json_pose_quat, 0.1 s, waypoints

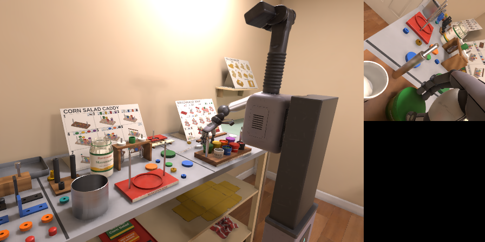R 394 -86 941, 0 0 -100, 26 97 0, 30, tips 13 18 104, 20 60 106, 6 60 105, -8 34 56. Base. Camera -291 806 1317, 69 -68 -23, -69 -72 6
{"arm": {"position": [0.394, -0.086, 0.941], "rotation": [0.000, -0.129, -0.992, -0.001], "gripper": 0.030, "thumb": [0.013, 0.018, 0.104], "index": [0.020, 0.060, 0.106], "middle": [0.006, 0.060, 0.105], "ring": [-0.008, 0.034, 0.056]}, "base": [0.000, 0.000, 0.000]}

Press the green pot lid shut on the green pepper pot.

{"arm": {"position": [0.395, -0.087, 0.928], "rotation": [0.000, -0.132, -0.991, -0.001], "index": [0.020, 0.061, 0.106], "ring": [-0.009, 0.034, 0.056]}, "base": [0.000, -0.001, 0.000]}
